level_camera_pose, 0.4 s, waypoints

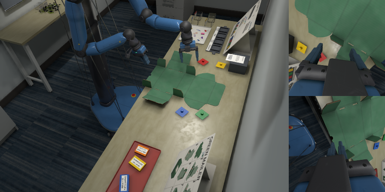R -69 986 1227, 41 91 -9, 73 -39 -57, 13. L 217 991 1231, 14 97 -19, -97 17 16, 90. Base. Camera 1923, -6 73 68, 100 8 0
R483746557541591491573461443013 L554748558514597481403517516090 B500500500

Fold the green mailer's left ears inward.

R491757578542591493576461448000 L558758554512598482412519543090
